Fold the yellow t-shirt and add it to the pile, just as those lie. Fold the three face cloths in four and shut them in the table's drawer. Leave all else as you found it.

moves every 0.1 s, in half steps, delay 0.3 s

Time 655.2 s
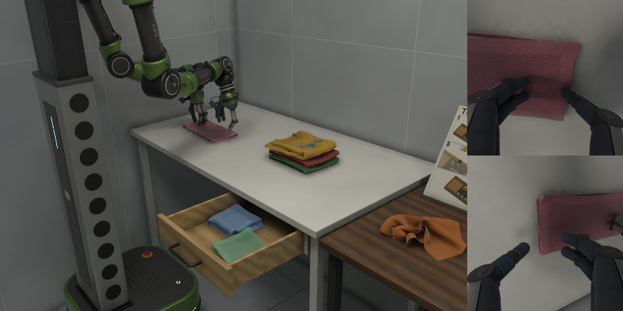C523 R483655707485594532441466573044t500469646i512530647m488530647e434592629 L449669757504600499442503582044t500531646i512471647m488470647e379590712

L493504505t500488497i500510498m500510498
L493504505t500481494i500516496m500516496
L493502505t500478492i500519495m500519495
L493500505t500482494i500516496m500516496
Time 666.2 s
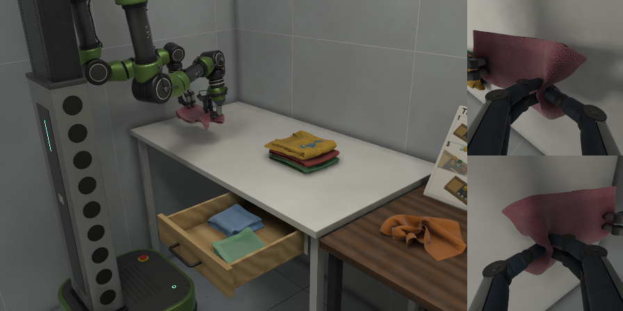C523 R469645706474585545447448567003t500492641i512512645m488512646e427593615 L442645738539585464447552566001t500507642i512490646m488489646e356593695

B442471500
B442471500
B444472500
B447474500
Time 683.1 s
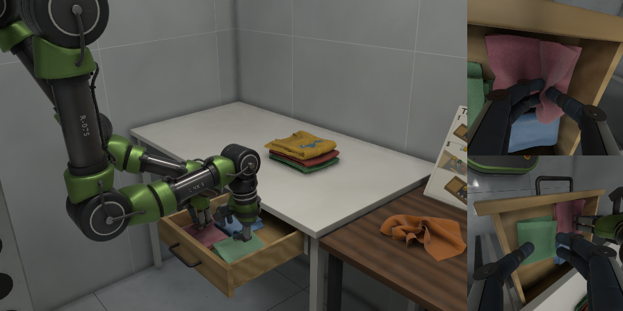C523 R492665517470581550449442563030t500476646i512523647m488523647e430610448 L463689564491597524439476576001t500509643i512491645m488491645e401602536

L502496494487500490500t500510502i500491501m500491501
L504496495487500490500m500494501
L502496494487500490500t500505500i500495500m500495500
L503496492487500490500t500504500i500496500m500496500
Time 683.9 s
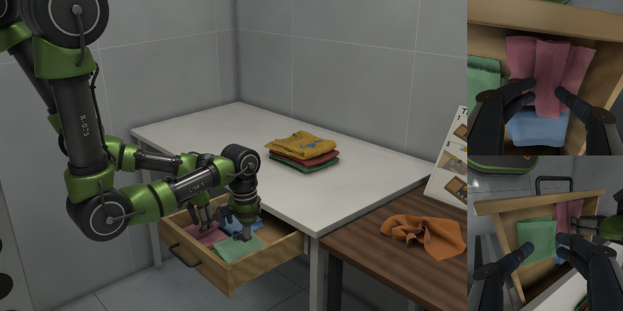C523 R492665517470581550449442563030t500476646i512523647m488523647e430610448 L466688562502599510437493577027t500523645i512479647m488479646e395604537

L504498495t500504500i500496500m500496500
L504498495
hold
hold
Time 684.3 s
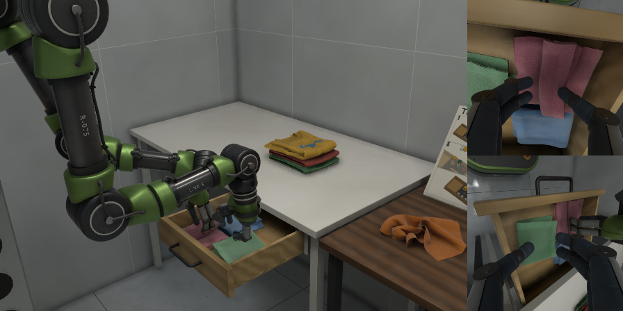C523 R492665517470581550449442563030t500476646i512523647m488523647e430610448 L466688560506600505437499578036t500527646i512474647m488475647e393605537

hold
L496496499498500499500t500502500i500498500m500498500
L494496498t500504500i500496500m500496500
L491494498496500499500t500504500i500495500m500495500
L491494498494500498500t500503500
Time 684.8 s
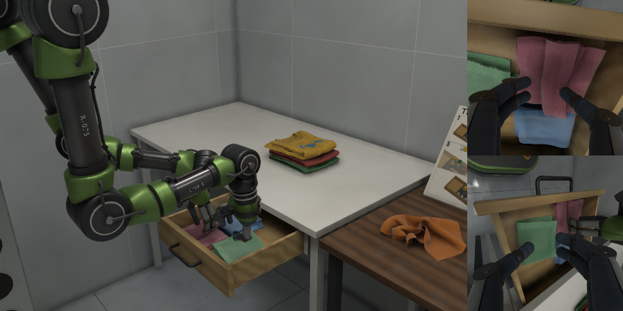C523 R492665517470581550449442563030t500476646i512523647m488523647e430610448 L467688560506600505437500578040t500529646i512472647m488472647e393605537

L490494497494500498500t500506500i500494500m500494500
L491496498494500498500t500504500i500496500m500496500
L493498499492500497500t500508500i500492500m500492500
L493500502494500495500t500503500i500496500m500496500
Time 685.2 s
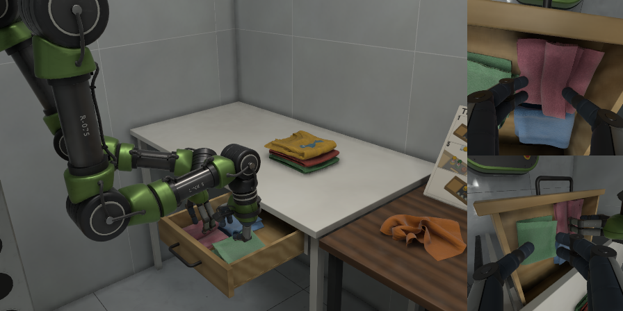C523 R492665517470581550449442563030t500476646i512523647m488523647e430610448 L466687560507600503437502578048t500533646i512468647m488468647e391605538

L493502502494500495500t500508500i500492500m500492500
L495506503494500495500t500504500i500496500m500496500
L498508503494500495500t500508500i500493500m500493500
L499510502495500496500t500503500i500496500m500496500
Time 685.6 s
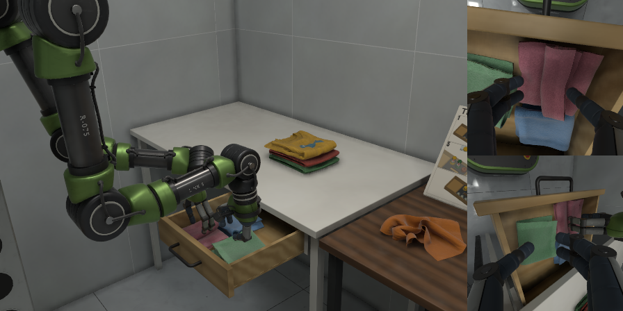C523 R492665517470581550449442563030t500476646i512523647m488523647e430610448 L465686560509600499437507577061t500540646i512461647m488462647e388606538

L497512500497500498500t500504500i500496500m500495500
L497514500
L498516499i500498500m500498500
L498516499
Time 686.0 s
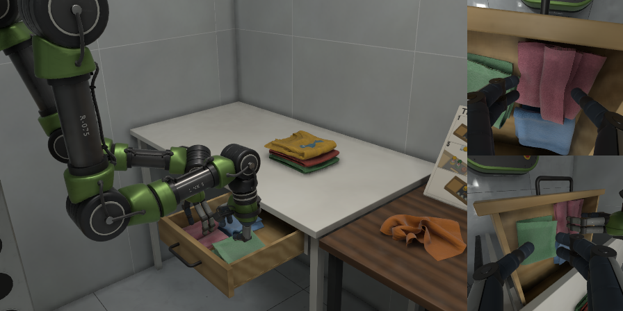C523 R492665517470581550449442563030t500476646i512523647m488523647e430610448 L465688560512599495437511577074t500546646i512455647m488455647e387607538

L498512499t500501500
L500510497i500499500
L504506495
L506502492
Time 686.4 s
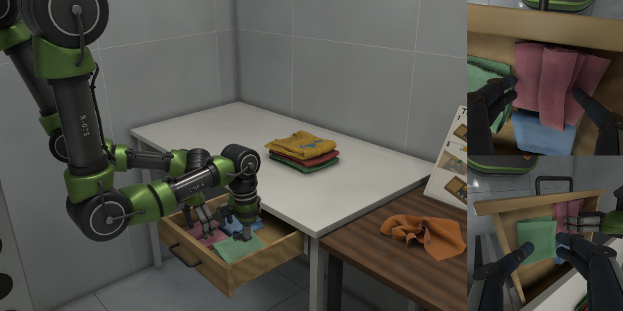C523 R492665517470581550449442563030t500476646i512523647m488523647e430610448 L465691560512599494437512577078t500548646i512453647m488453647e388606539

L507500488
L510498485498500499500
L513498480
L516496477497500498500
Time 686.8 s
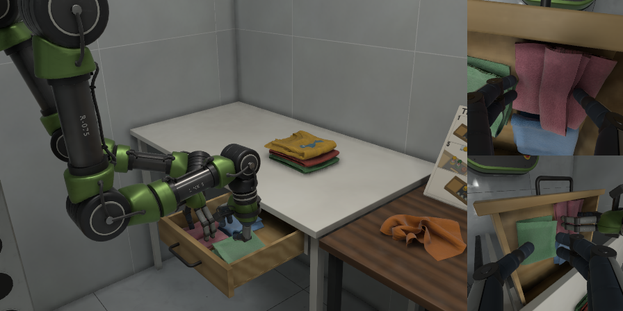C523 R492665517470581550449442563030t500476646i512523647m488523647e430610448 L465692559512599495437512577079t500549646i512452647m488453647e389606539

L517492475495500496500
L516488480
L511490486
hold
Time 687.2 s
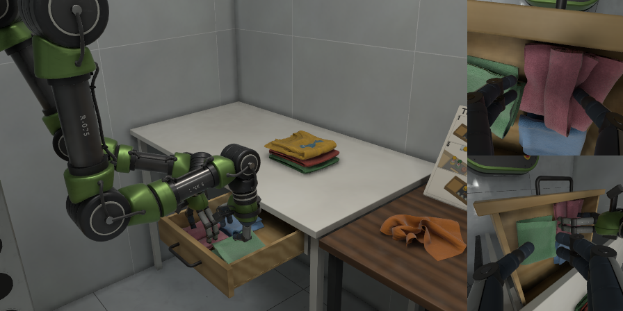C523 R492665517470581550449442563030t500476646i512523647m488523647e430610448 L468692556513599494437513577080t500549646i512452647m488453647e391605538

hold
hold
hold
hold
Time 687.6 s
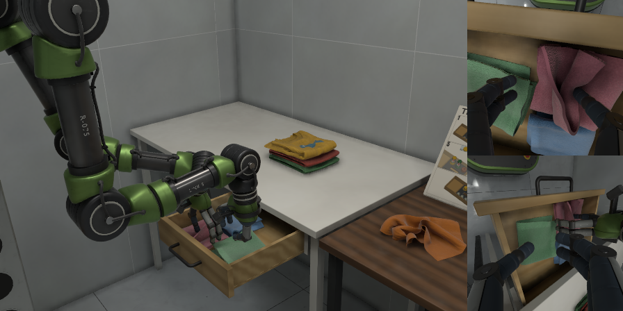C523 R492665517470581550449442563030t500476646i512523647m488523647e430610448 L470691553514599492438515577080t500549646i512452647m488453647e392605538

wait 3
L499498494498500499500
L503498490
L506498482498500496500
L511496476498500496500
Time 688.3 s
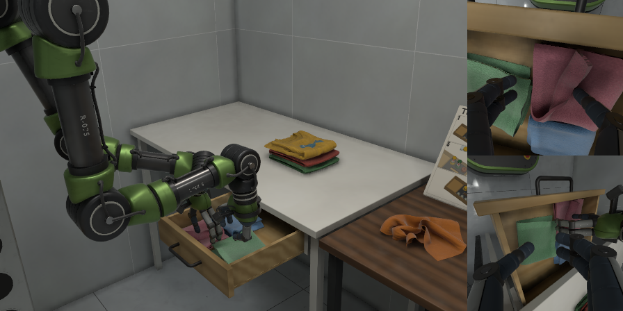C523 R492665517470581550449442563030t500476646i512523647m488523647e430610448 L470691553514599492438515577080t500549646i512452647m488453647e392605538

L514496473497500498500
L518494474497500498500
L518494474497500498500
L520492475495500496500
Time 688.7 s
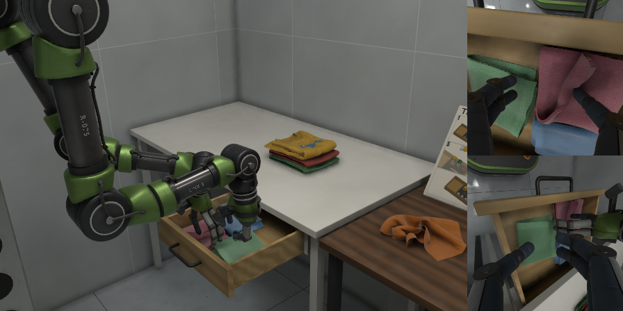C523 R492665517470581550449442563030t500476646i512523647m488523647e430610448 L471691550516598491438517576080t500549646i512452647m488453647e392605537

L519492476
L517492478497500498500
L513494480
L510496485497500498500
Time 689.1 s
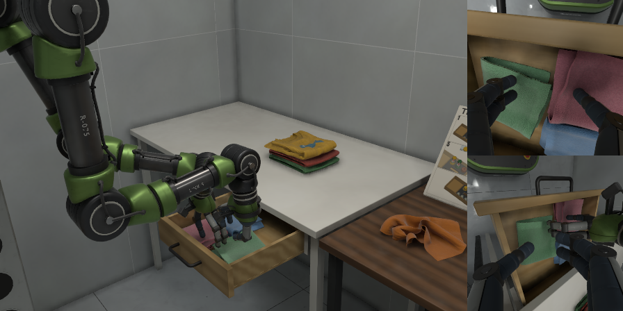C523 R492665517470581550449442563030t500476646i512523647m488523647e430610448 L475690545517598489438519576080t500549646i512452647m488453647e395604536

L505496491
hold
hold
hold
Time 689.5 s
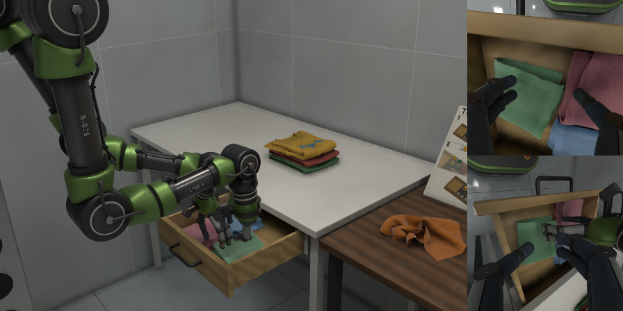C523 R492665517470581550449442563030t500476646i512523647m488523647e430610448 L478689542518598487438521576080t500549646i512452647m488453647e397603535

hold
hold
L499500502
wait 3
L497486500498500499500t500499500i500501500m500501500
L496470502497500498500t500498500i500502500m500502500
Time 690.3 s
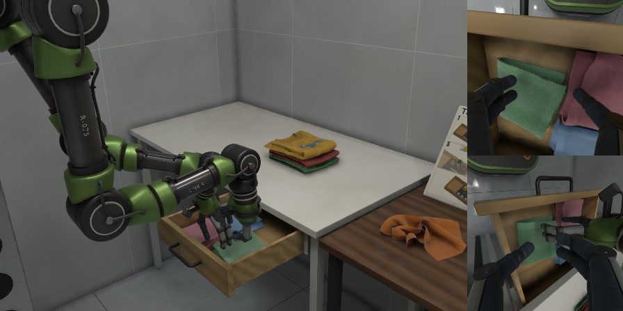C523 R492665517470581550449442563030t500476646i512523647m488523647e430610448 L478689541519597487438522576080t500549646i512452647m488453647e397603535

L493458505495500493500t500495500i500504500m500504500
L489452511493500492500t500497500i500503500m500503500
L475454526492500491500i500501500m500501500
L461454543490500490500t500492500i500507500m500507500
L448458563490500490500t500497500i500503500m500503500
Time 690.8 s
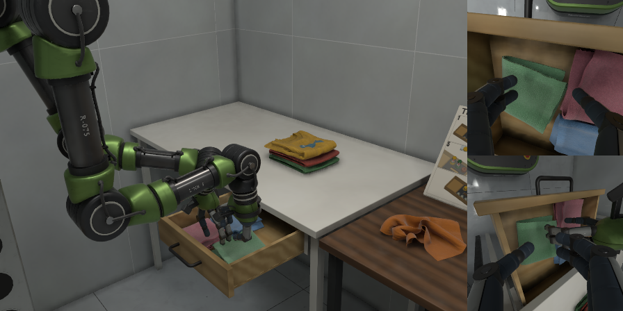C523 R492665517470581550449442563030t500476646i512523647m488523647e430610448 L478685542520597485439524575076t500547646i512454647m488454647e394604536

L439460574490500490500t500495500i500505500m500505500
L435462576492500491500t500495500i500505500m500505500
L438462573492500491500
L441462568492500491500t500495500i500505500m500505500
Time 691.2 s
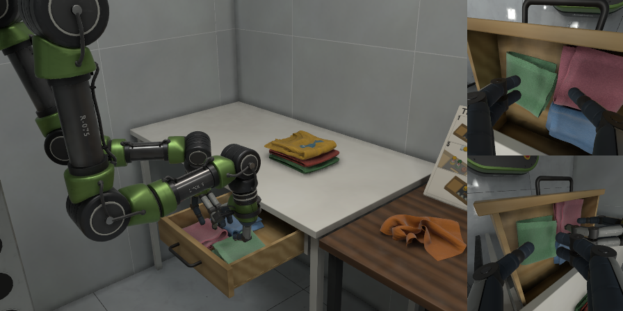C523 R492665516470581550449442563030t500476646i512523647m488523647e430610448 L473676549526594480440532574065t500541646i512459647m488459647e383608538

L444460565492500494500t500495500i500505500m500505500
L443460562494500495500t500495500i500505500m500505500
L443460560494500495500t500495500i500505500m500505500
L447464555494500495500t500497499i500502499m500502499
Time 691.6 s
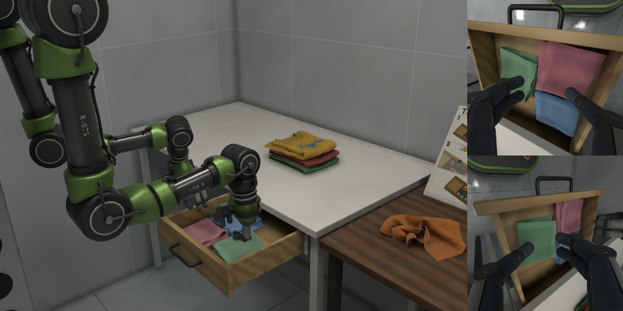C523 R492665517470581550449442563030t500476646i512523647m488523647e430610448 L462669562531591474443540571056t500536646i512463647m488464647e372609538

L453466547495498496500t500491498i500507499m500507499
L463474537495500496500t500498500i500503500m500503500
L472480526497500498500t500495499i500504500m500504500
L483488515t500503501i500500501m500500501
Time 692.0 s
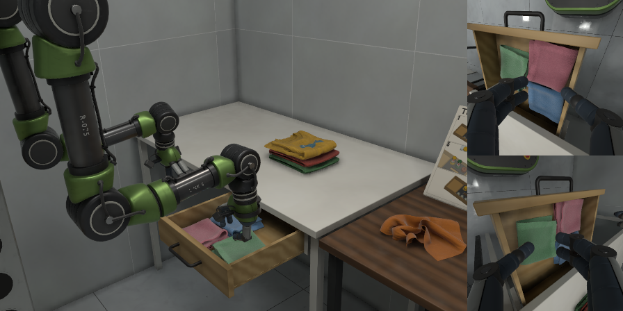C523 R492665517470581550449442563030t500476646i512523647m488523647e430610448 L452662573535589470444545569045t500531646i512469647m488469647e366610537

hold
Lt500503501m500499500
hold
hold
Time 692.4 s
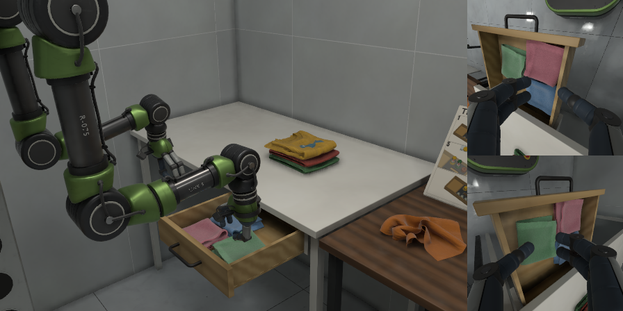C523 R492665517470581550449442563030t500476646i512523647m488523647e430610448 L446658579536587468445548568037t500526645i512472646m488473646e364610537

hold
hold
L500500497
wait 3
R496498499500498497500
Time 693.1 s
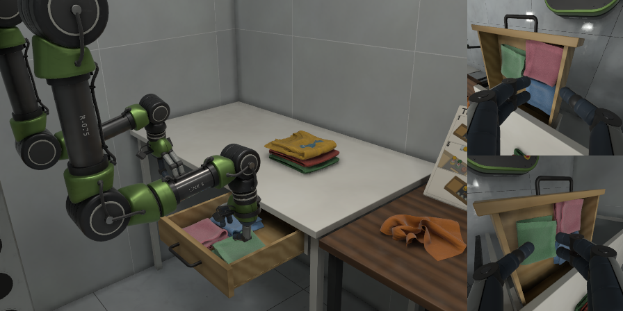C523 R492665517470581550449442563030t500476646i512523647m488523647e430610448 L446658579536587468445548568040t500529646i512472647m488472646e364610537

R490498500499494492500
R484498498497492488500
R478496498497490485500
R474496497496488482500
R471496498497484478500
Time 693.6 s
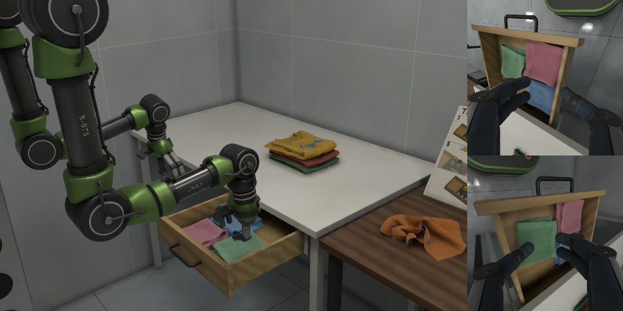C523 R491665517470582549447443563030t500476646i512523647m488523647e429610448 L446658579536587468445548568040t500529646i512472647m488472646e364610537

R468496498497482475500
R466496498495480473500
R460498499493478469500
R457498499493478467500
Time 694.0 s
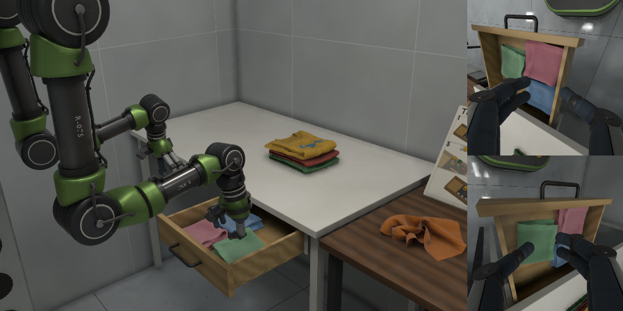C523 R487665516476586545436451560030t500476646i512523647m488523647e425610444 L446658579536587468445548568040t500529646i512472647m488472646e364610537

R457498499494476465500
R457496499494476465500
R457498499493474464500
R457498499493474464500
